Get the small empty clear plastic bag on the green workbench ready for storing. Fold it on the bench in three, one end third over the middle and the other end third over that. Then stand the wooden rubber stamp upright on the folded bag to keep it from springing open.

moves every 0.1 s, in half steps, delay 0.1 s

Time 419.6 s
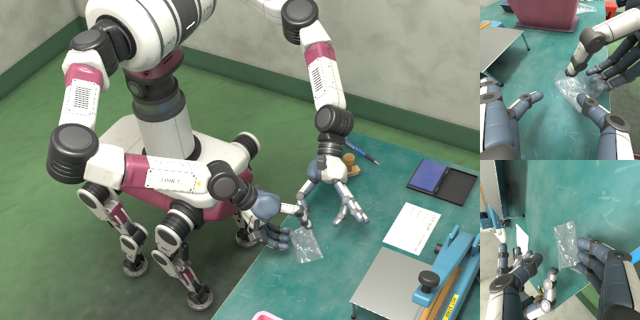C544 R500801500564577496423564505055t500463645i523535647m500535647r477534647e391723498 L517801508478559422406509534053t500536645i523402633m500465647r477398630e515741627

Rr500501500
hold
Rr500501500
L500502500
hold
L498504498
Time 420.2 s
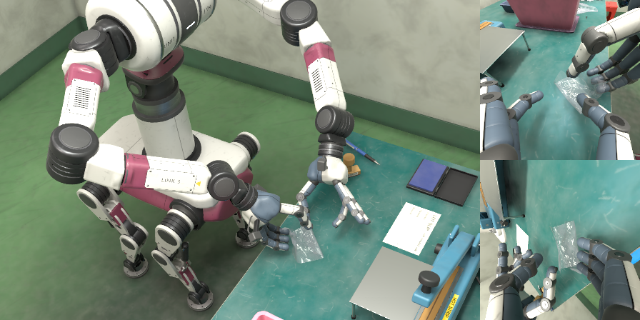C544 R500801500564577496424564505055t500463645i523535647m500535647r477535646e391724498 L517801508478559422406509534053t500536645i523402633m500465647r477398630e515742627

L498506498
L498508500
L500506500
L500506500
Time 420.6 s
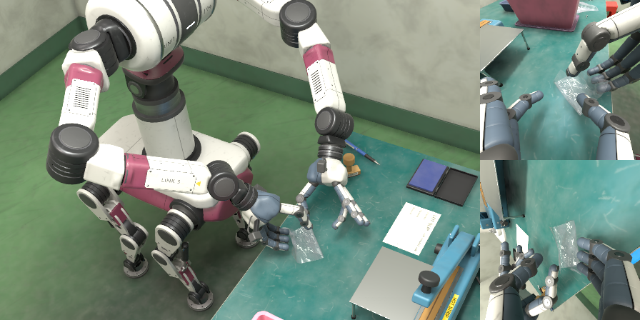C544 R500801500564577496423564505055t500463645i523535647m500535647r477535646e391724498 L517802508478559422406509534053t500536645i523402633m500465647r477398630e514743627

L500506498
L500508498
L498508500
hold
